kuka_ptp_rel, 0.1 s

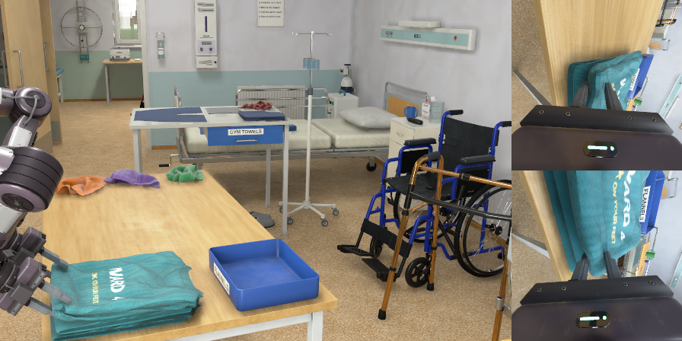R joints 70 18 -130 113 -65 -85 -76, 377 -102 908, 76 -3 -64, 64 -2 77, 30. L joints 77 15 -138 114 -46 -81 90, 384 86 908, 76 -3 -64, 64 -2 77, 29. Torso joints 870. Base. Camera 353 -1294 1530, 37 89 -27, 93 -38 0

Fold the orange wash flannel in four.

R: PTP_REL {A1 -0.38, A2 0.58, A3 0.67, A4 0.56, A5 -0.36, A6 0.05, A7 -0.32}
L: PTP_REL {A1 -0.47, A2 0.84, A3 0.78, A4 0.62, A5 -0.54, A6 -0.11, A7 -0.51}
